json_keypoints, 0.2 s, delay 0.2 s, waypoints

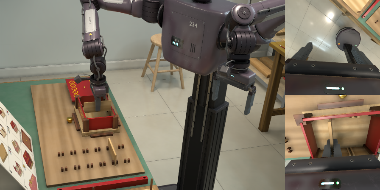R 325 -295 101, 0 0 -100, -51 -86 0, 5. L 361 363 425, 0 0 -100, 0 -100 0, 110. Base. Camera 1466 938 1103, -67 -57 -48, -67 74 6
{"right": {"points": [324.8, -294.9, 220.9, 331.1, -284.4, 100.9, 318.3, -305.9, 101.0]}, "left": {"points": [360.9, 363.2, 545.0, 360.6, 298.1, 425.0, 360.7, 428.1, 424.9]}, "base": [0.0, 0.0, 0.000]}

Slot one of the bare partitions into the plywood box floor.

{"right": {"points": [324.8, -295.7, 192.4, 329.9, -287.3, 72.4, 319.5, -304.4, 72.5]}, "left": {"points": [360.6, 363.1, 545.0, 360.4, 298.0, 425.1, 360.5, 428.0, 425.0]}}
